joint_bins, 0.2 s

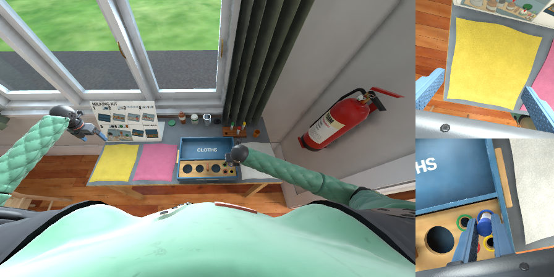R joints 16 45 -61 127 21 -86 67, 471 -150 109, 25 0 -97, 1 -100 0, 19. L joints -10 60 5 104 60 -90 10, 563 665 212, 0 0 -100, 0 -100 0, 110. Torso joints 886. Base. Head 0 57. Camera 128 4 901, 54 0 -84, 0 -100 0

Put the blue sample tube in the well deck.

127 127 127 126 127 130 128 31 128 128 128 128 128 128 128 255 128 128 128 128 128 128
